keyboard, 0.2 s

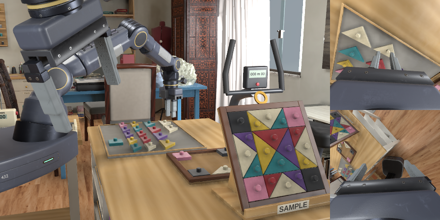R -104 72 465, 19 92 34, -41 39 -82, 110. L 23 316 1537, 0 100 0, 64 0 -77, 28. Base. Camera 1197, 0 19 98, 100 1 0

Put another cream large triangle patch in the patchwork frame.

L> a13 f2 w46
